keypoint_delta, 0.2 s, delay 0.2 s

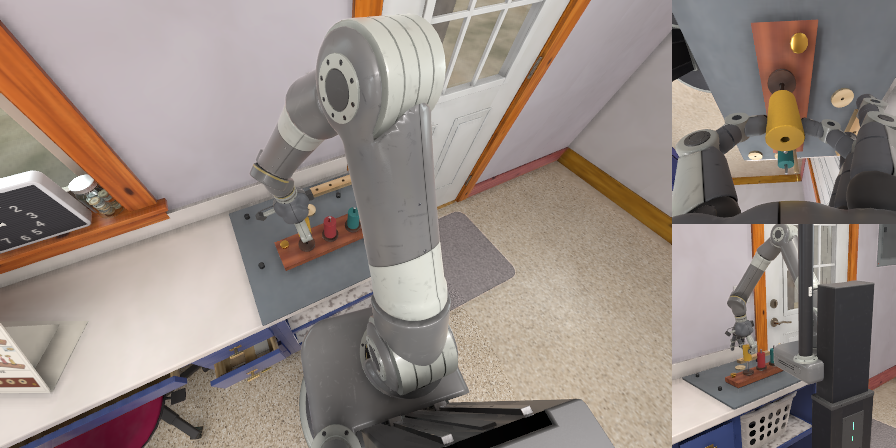R -104 708 479, 15 98 11, -36 -5 93, 36, tips 0 -31 158, 30 102 174, 0 29 159, -30 100 175. Base. Head -15 56. Camera 1661, 0 82 57, 100 0 0

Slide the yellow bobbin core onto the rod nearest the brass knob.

R500552500494500514505501486t500507497i500500500m500487495r500500500 B500500500 E501500
